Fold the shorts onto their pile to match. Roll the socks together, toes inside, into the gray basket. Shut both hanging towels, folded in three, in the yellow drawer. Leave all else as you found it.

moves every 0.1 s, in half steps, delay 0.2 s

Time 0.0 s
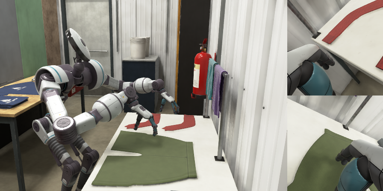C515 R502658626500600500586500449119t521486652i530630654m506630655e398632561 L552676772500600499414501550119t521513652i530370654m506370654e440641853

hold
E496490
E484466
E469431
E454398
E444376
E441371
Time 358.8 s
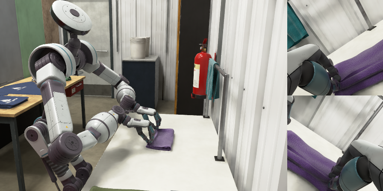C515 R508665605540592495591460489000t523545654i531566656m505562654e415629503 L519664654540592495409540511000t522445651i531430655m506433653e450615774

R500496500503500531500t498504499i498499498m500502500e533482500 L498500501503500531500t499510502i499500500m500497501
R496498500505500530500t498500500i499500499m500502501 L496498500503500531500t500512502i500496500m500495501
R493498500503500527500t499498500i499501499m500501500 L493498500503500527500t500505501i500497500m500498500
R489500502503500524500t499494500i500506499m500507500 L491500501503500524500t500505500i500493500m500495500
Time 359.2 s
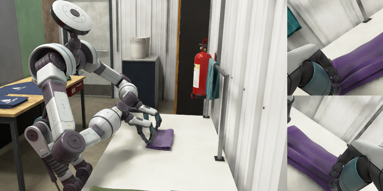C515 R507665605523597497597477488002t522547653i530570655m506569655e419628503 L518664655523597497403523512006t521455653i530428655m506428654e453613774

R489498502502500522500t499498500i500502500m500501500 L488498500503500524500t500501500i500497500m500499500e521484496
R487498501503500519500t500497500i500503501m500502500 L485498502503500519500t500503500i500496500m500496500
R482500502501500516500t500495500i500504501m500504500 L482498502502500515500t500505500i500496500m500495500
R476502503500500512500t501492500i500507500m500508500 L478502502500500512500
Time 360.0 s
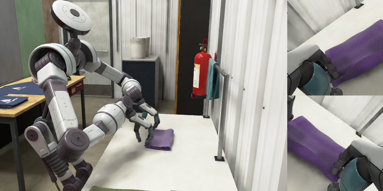C515 R499665606499600500599501488024t522536653i530580655m506580655e424626504 L510664656499600500401499512025t521465653i530419654m506419654e458609773

R493458500500500488500t500495500i500505500m500505500e505490492 L494460494500500488500i500496500m500496500
R497450502499500484500e504494495 L496454493499500487500
R500446500498500482500e505492497 L497448492498500485500
R504448500496500483500e509490499 L501448494498500482500
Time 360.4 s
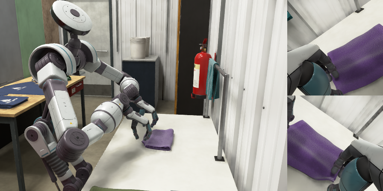C515 R496658606504600500599496488031t521533653i530584655m506584655e423625503 L508658655504600499401504512033t521469653i530416654m506416654e457608774

R512448500498500485500e513488499 L509446496498500482500
R527446497498500485500 L522444498498500482500
R542446495496500483500 L536442496498500482500
R561444494497500481500 L551440494500500481500e522484493
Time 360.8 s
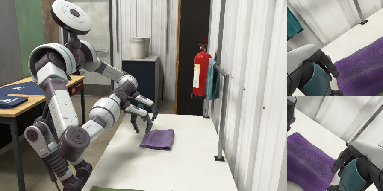C515 R498648606516599498598484488034t521531653i530585655m506585655e425623502 L509647654516599498402516512034t521470653i530415654m506415654e458607774

R574442493499500479500 L564440492499500479500e523480492
R582440490499500479500 L570436491498500478500e523482492
R583438489498500478500 L570434491497500476500e519484493
R576436489498500478500 L567434493498500478500e521486492
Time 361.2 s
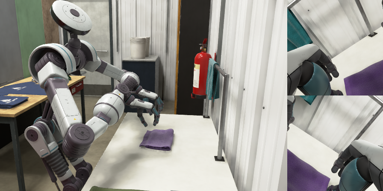C515 R511636604528596497595471488034t521531653i530585655m506585655e430620503 L520635653529596497405529512034t521470653i530415654m506415654e462603773

R570434491498500478500 L565432494496500479500e519484493
R564436492499500479500 L559436493497500481500e519486493
R564436492499500479500 L557438492497500481500e518486491
R559440493497500481500 L555442493497500481500e516488492
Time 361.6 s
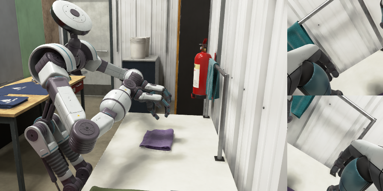C515 R526624603540591495591460489034t521531653i530585655m506585655e436615504 L533623652541591495410541511034t521470653i530415654m506415654e466600771

R555444493497500481500 L553446494497500481500e515490493
R549448495498500482500 L549452495498500482500
R545452493499500484500 L544454495498500485500
R539458494499500487500e514484500 L540460496499500487500
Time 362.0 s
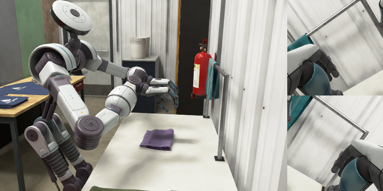C515 R540610601553584493584446490034t521531653i530585655m506585655e442611505 L546609650554584493417554510034t521470653i530415654m506415654e470598769

R537462495499500487500e514484500 L537464495499500487500
R536462496499500487500 L534468495500500488500
R531470497500500488500 L533470496498500489500
R519478497 L521480499
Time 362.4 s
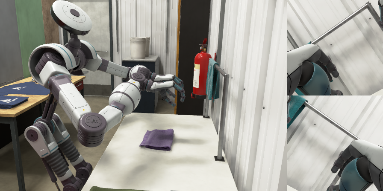C515 R548601600561579492578439490034t521531653i530585655m506585655e445608505 L554601649561579493422562510034t521470653i530415654m506415654e472596767

hold
L500500500
hold
R500500500
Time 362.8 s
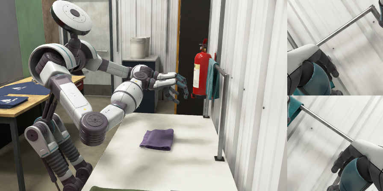C515 R552598599564577492576436490034t521531653i530585655m506585655e446607506 L558598648564577492424564509034t521470653i530415654m506415654e474596766

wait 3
L500500500
hold
hold
R486516504500500504500t500498500i500502500m500502500 L488516503500500504500t501503500i500497500m500497500
R472534508501500509500t500494500i500506500m500506500 L473532506501500509500t501506500i500493500m500493500e489500512
R462546510501500513500t500493500i500507500m500506500 L460542509501500513500t500506500
R459546510501500513500e488510496 L458542508501500513500t500504500
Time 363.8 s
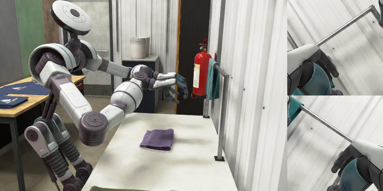C515 R551599599563577492576436490035t521530653i530586655m506586655e446607506 L557598648563577492423564509035t521470653i530414654m506414654e473596766

R453554511501500516500i500502500m500502500 L452550507502500515500
R449560513502500518500 L449558509504500517500
R444566512501500521500 L443562511503500519500e479506516
R438570514502500522500 L439568513501500521500e478506517
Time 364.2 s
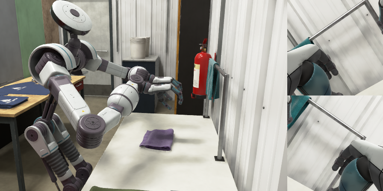C515 R542609602556583493582444490048t521524653i530592655m506592655e443610505 L548608650556583493418556510047t521476653i530408655m506408654e470598769

R432574513502500522500 L434572509502500522500e478512514
R428580513503500524500 L433578510503500524500e477516512
R428578510502500522500 L432578508503500524500e476516511
R428578510502500522500 L433578510502500522500e474518512
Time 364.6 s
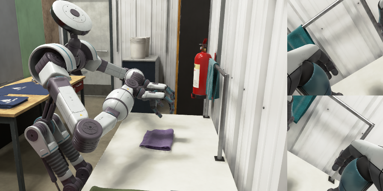C515 R529623605544590495589456489048t521524653i530592655m506592655e439616506 L536622652544589494411545511047t521476653i530408655m506408654e465600772

R430576509501500521500 L434576509503500519500e475520509
R430574509500500519500 L438574507502500518500e477518508
R436566508501500516500 L444568505504500517500
R441562507502500515500 L449564506502500515500
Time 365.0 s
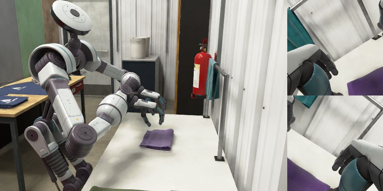C515 R514639607530595497595470488048t521524653i530592655m506592655e432621505 L522638654530595496406531512047t521476653i530408655m506408654e460603775

R447556506501500513500e473516496 L454558506501500513500
R452550507500500512500e478512495 L458552505501500513500
R458544505502500511500 L463548505500500512500
R463538505502500511500 L469540503501500509500
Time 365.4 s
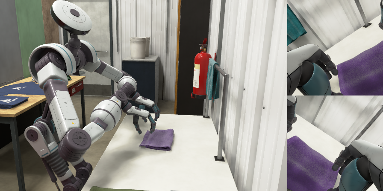C515 R501652608520598498597480488048t521524653i530592655m506592655e425626505 L511651656521598497403521512047t521476653i530408655m506408654e456607776

R477524501 L478526502502500506500
R491508501
L500502500
hold
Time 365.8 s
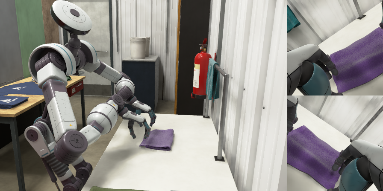C515 R494660609514599499598486488048t521524653i530592655m506592655e421628505 L504659656514599498402515512047t521476653i530408655m506408654e453610776

hold
R503520498500500504500t500503500i500499500m500499500 L506518498500500507500t500498500
R505540497502500511500t500506499i500497499m500498499 L514538496500500512500t500494500i500503500m500501500e509502492
R505548497501500509500t500502500i500499500m500499500 L513546499501500509500t500499500i500501500
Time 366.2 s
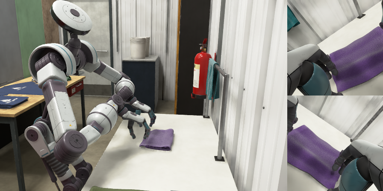C515 R494660609514599499598486488048t521524653i530592655m506592655e421628505 L504660656514599498402514512047t521476653i530408655m506408654e453610776

R506538498t500499500i500499500m500499500 L506538498i500501500
R500530500 L500530500t500502500m500501500
R498520501500500500500t500499500e499502498 L498520501
R498514501 L498514501
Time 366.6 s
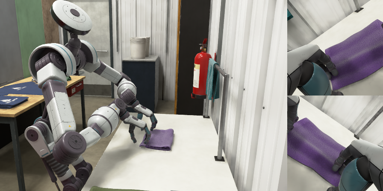C515 R494668609509600499599491488044t521527653i530591654m506591654e419629505 L506667656508600499401508512044t521474653i530410654m506409654e453611775

R502510499t500501500i500499500m500498500 L499510498t500499500i500501500m500501500
R503510498t501502500m500499500 L502510499t500499500
R506510498499500498500t501508499i500495499m500498499 L506510498t501493499i500505499m500502499
R508510497t502518497i500489498m500495499 L507510500501500497500t502482497i500512498m500506499
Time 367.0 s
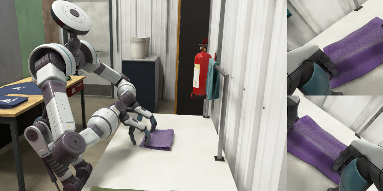C515 R494670609509600499599491488044t521526653i530590654m506590654e419629505 L505670656509600499401509512043t521473653i530410655m506410654e453612775

R511510498500500496500t502522495i500487497m500493498 L510510501t503478495i500513497m500507498
R511508498t503526492i500485496m500491497 L509508499500500496500t503474493i500516496m500509498
R507504500500500496500t502518494i500488497m500491498 L509504499500500496500t502482494i500512497m500508498
R504500500500500496500t501515495i499488497m500492499 L504502500500500496500t501485495i500512497m500508499
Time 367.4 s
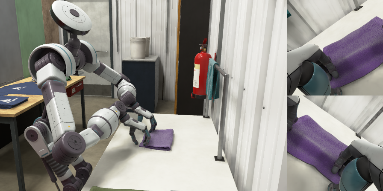C515 R495671609509600499599491488021t522541650i530580652m506585653e419630505 L506670656509600499401509512020t522459650i530420653m506415653e453612775

R504500500500500496500t501512496i499489497m501493499 L503502501500500496500i500510497m500507499
R506502498500500496500t501513495i500488496m501494499 L504502500t501490497i499510497m500506499
R506502498500500496500t501514495i500486496m500495499 L507502500500500496500i499510497m500505499
R506502498500500496500t501513496m500496500 L507502500500500496500t501491498i499509498m500504500
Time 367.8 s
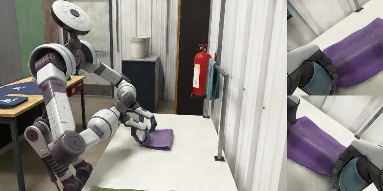C515 R496671609512599499599488488001t524553647i529574652m506575651e419630505 L507671656512599498401512512000t523444647i530429651m506425651e452613775

R504502500498500494500t501514495i500484495m500496500 L506504501500500496500t502491497i500509498m501504500
R504502500498500494500t501515494i500483494m500496500 L506502501501500494500i500510497m501504500
R504502500498500494500t501516494i499482494m500496500 L506502501500500493500t502488496i500512496m500504500
R504502500500500493500t501517493i499481493m500496499 L504502500499500491500i500513496
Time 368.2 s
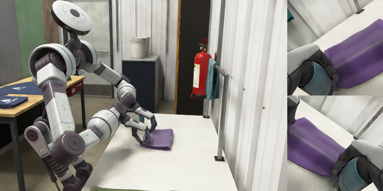C515 R498671609516599498598484488000t524555648i530574653m506570651e418630505 L509671655514599498402515512000t522443648i529430652m506430651e452613775

R504502500499500491500t502518493i499480493m500496499 L504504500499500491500t503485494i500514495m500504499e497500502
R504504500499500487500t502519492i500479492m500496499 L504504500498500489500t503482492i499517493m500505498
R504502500499500487500i499479492 L504504500498500489500i499517493m500505498
R502502499499500491500t503516493i499482493m500496499 L503504501499500491500t504482492
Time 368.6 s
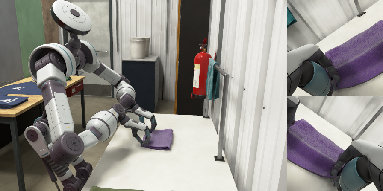C515 R499671608521598498597479488000t522557648i530573654m506566651e417631505 L510671655520598497403520512000t522443648i530431653m506433652e451614775

Li499518493m501504499
Rt504517493i499480492m500496499 Lt504481492
Rt504517492 Li498518492m500505498
Rt504518491m501496498 Lt504480491i498519492
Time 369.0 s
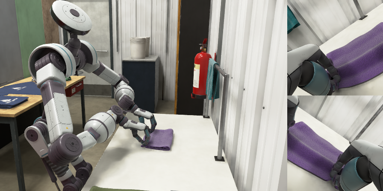C515 R499671608527596497596473488000t521560648i530569654m506564651e415631505 L510671655526597497404526512000t522442649i531432653m506435651e450614775

Ri498479491m501495498
Lm501505498
Lt504480490i499521491
Rt504519491
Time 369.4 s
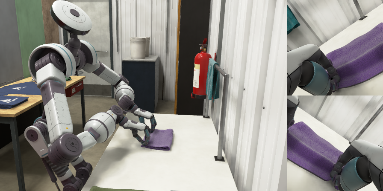C515 R499671608527596497596473488000t521560648i528570654m506564651e415631505 L510671655526597496404526512000t521442649i529431654m506436651e450614775

Li501521491
hold
Lt505479490
hold
